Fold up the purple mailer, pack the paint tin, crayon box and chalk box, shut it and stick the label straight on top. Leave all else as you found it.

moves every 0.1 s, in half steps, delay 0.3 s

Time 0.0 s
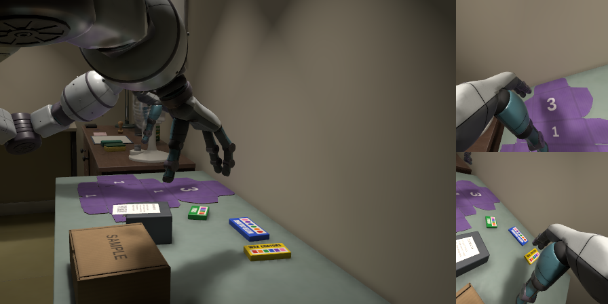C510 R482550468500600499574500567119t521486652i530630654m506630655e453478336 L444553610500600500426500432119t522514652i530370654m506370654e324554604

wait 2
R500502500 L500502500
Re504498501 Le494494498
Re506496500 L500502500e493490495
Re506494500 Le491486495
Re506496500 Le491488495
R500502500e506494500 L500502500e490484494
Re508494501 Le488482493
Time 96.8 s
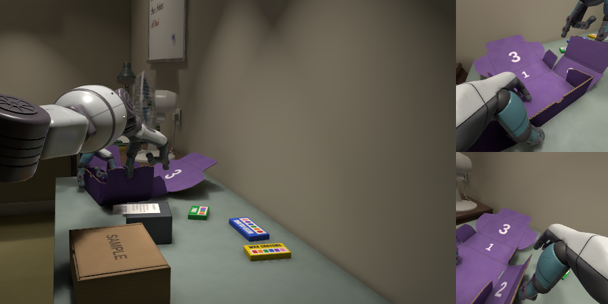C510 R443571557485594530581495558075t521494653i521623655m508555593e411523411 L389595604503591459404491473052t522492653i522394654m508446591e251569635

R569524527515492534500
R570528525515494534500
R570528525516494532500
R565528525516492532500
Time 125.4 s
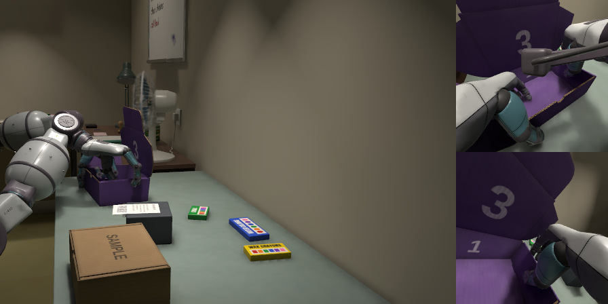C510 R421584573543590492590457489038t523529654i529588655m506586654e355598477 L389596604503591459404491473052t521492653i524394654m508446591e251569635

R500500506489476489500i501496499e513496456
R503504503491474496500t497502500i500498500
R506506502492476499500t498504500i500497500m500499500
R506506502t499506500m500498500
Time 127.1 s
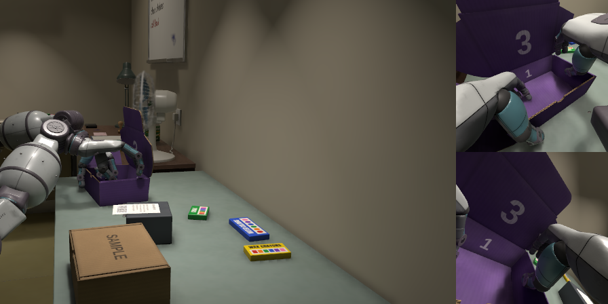C510 R421580575554584500582447521054t524521653i530595654m506596654e358597465 L389596604503591459404491473052t521492653i524393654m508446591e251569635

R509508499498496506500t494499500
R507510498499498504500
Rt493500499
Rt493501499
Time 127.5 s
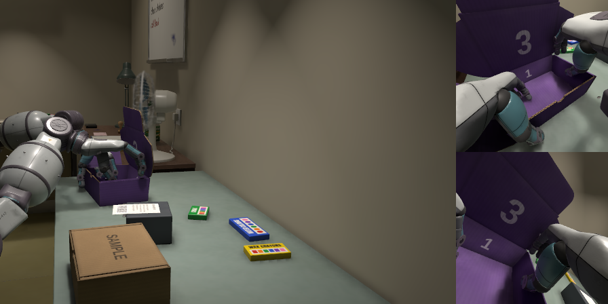C510 R422580575551586501584450523058t524517653i530595654m506596654e359597465 L389596604503591459404491473052t521492653i524393654m508446591e251569635

R507508498
Rt492502500
Rt492502500
R508506497t491502500
R508506495t491503499
R509504493t491503499
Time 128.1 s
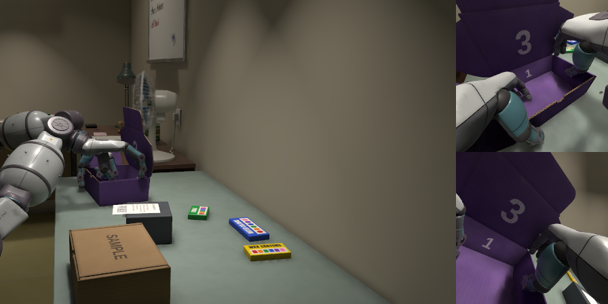C510 R422581576549587502584452523057t523518653i530595654m506596654e358597465 L389596604503591459404491473052t521492653i524393654m508446591e251569635

R510504491
R510502491t490503499
R511502489t489504499
R510502491
R510502491t487505499
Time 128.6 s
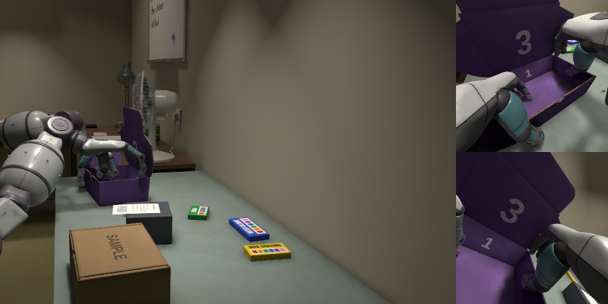C510 R422581575549587502584452523057t524518653i530595654m506596654e358597464 L389596604503591459404491473052t521492653i524393654m508446591e251569635

hold
Rt486506498
Rt485507498
Rt484507498
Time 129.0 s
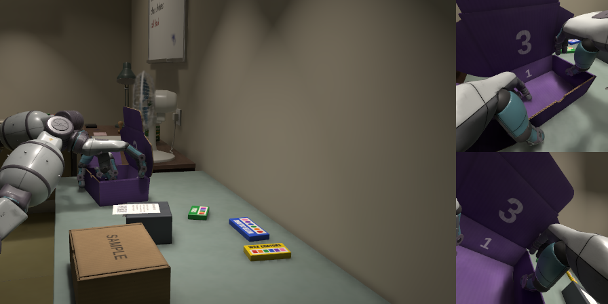C510 R423581574549587502585451522057t525518654i530595654m506596654e358597463 L389596604503591459404491473053t522492653i524393654m508446591e251569635

R508508495t484508498
R509514493496498500500t483508497
R509520493
R511524494t483507497
R511524494 Li497502500
R512528492t484504498
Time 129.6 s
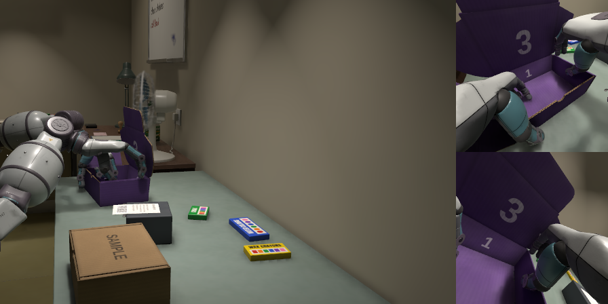C510 R422582574549587502585452522053t523522653i530595654m506596654e358597463 L389596603503591459404491474053t522492653i525392654m508446591e251569635

R514530492t484502498
R514532491i500497501
R516534491t484500499i501496501
R518536492t484499499i501495501 L499530502
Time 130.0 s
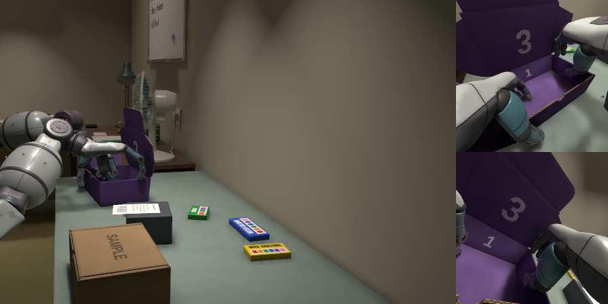C510 R422583574550587503584451522052t522524652i529599654m506596654e356598463 L389596603503591458404491474053t522492653i525391654m508446591e251569635

R518536492t484497499i501494500
R518538492i501493500
Rt484495499i501492500
R520538493i501491500 L499532502
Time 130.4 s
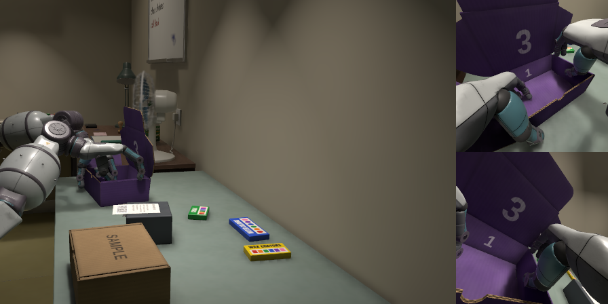C510 R421583574551586504583449522052t521525653i529600655m506596654e356598462 L388596603503591458404491474053t521492653i525391654m508446591e251569634

R520538493t484494498i501490500
Rt484494498i501490500
Ri501489500
Rt484494499
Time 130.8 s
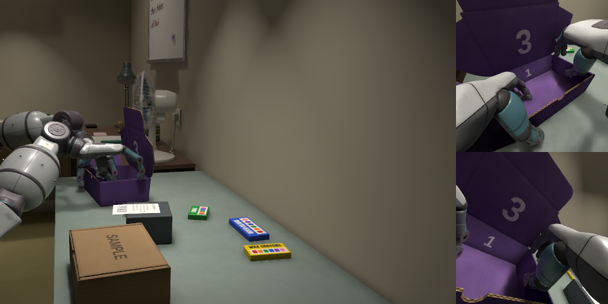C510 R421583574552585504583448521054t521524653i529599655m506596654e356598461 L388596603503591458404491474053t521492653i525391654m508446591e251570634

R518540492t484493499i502488500
R518544492
R516548491t484493498i502488499
R516548493490500509500t484493498i501488499
R515550495490502509500i501487499
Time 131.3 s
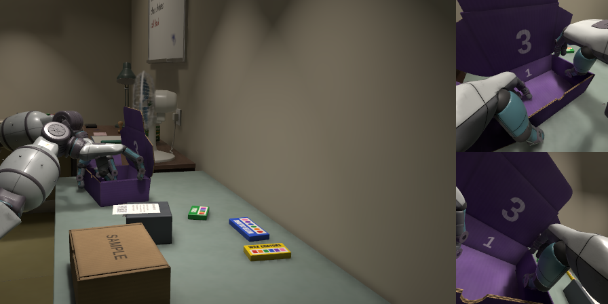C510 R422583574553585504583448521055t521522653i530598655m506596654e356598461 L388596603503591458404491474053t521492653i525391654m508446591e251570634

R516550498489502511500
R516550498489502511500t485494498i500485499
R516552498489502513500t497501500i500494500m500499500
R513552499489502513500t501506500m500498500
